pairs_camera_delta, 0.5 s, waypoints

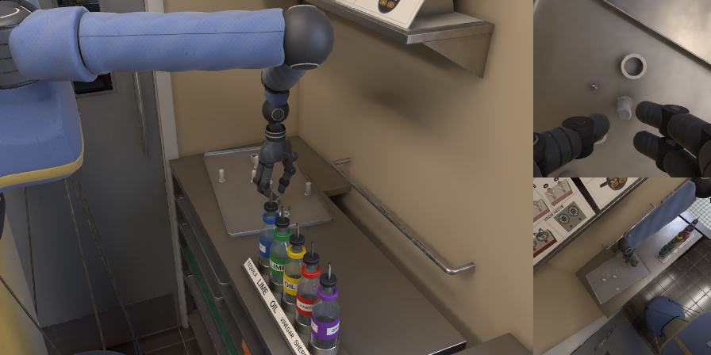R 28 37 1602, 1 86 50, -77 33 -55, 22, tips 0 -23 176, 15 22 178, -15 22 178. Base. Camera 919, 0 -86 -50

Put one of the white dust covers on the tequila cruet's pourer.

position x=+3 y=+29 z=+19 grip=+1 thumb thumb_x=+0 thumb_y=+0 thumb_z=+0 index index_x=+0 index_y=+0 index_z=+0 middle middle_x=+0 middle_y=+0 middle_z=+0 | base forward=+0 left=+0 turn_left=+0.0
